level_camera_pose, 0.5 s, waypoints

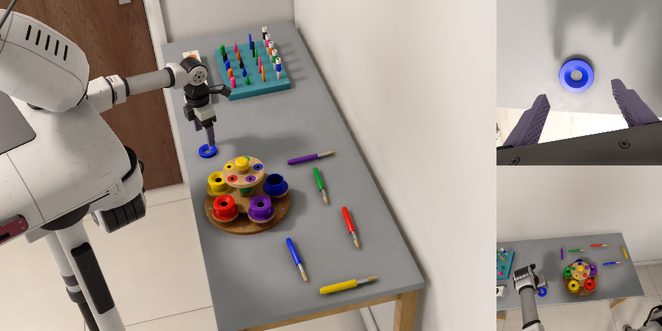R -250 1259 1546, 1 100 0, 49 0 -87, 77. Base. Camera 1334, -6 67 74, 100 10 0
R438815636501600500549500413077 B500500500

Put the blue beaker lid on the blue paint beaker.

R438830637501600500545500411077
